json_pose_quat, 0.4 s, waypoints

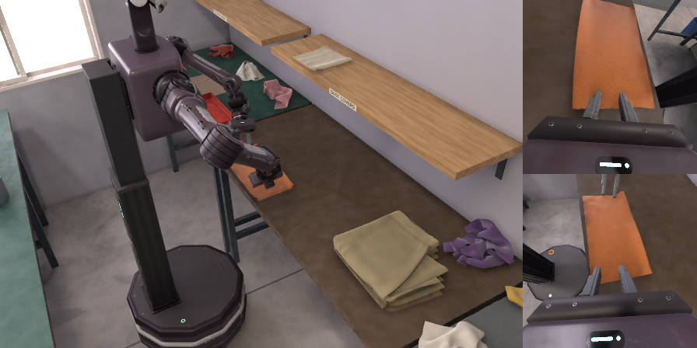R 321 -229 83, 21 65 -73, 98 -14 15, 32. L 392 87 21, -21 -66 -72, -98 14 15, 32. Base. Camera -279 -1539 1176, 33 73 -59, 89 -46 -7
{"right": {"position": [0.321, -0.229, 0.083], "rotation": [0.183, -0.685, -0.629, -0.320], "gripper": 0.032}, "left": {"position": [0.392, 0.087, 0.021], "rotation": [0.322, 0.629, -0.683, 0.185], "gripper": 0.032}, "base": [0.000, 0.000, 0.000]}

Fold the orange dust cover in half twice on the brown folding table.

{"right": {"position": [0.336, -0.177, 0.095], "rotation": [0.126, -0.807, -0.522, -0.246]}, "left": {"position": [0.413, 0.071, 0.080], "rotation": [0.247, 0.759, -0.588, 0.129]}}
